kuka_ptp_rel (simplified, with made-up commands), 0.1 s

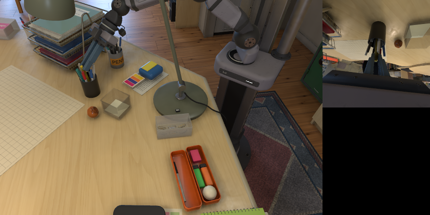R joints 53 42 66 43 41 -63, 565 -472 149, 70 -20 -69, 26 96 -1, 13. Torso joints 641. Camera 1025 222 732, -56 -39 -73, -57 82 0

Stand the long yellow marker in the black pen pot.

PTP_REL {A1 -0.02, A2 0.05, A3 0.33, A4 0.30, A5 -0.29, A6 -0.38}
GRIP(0.4)
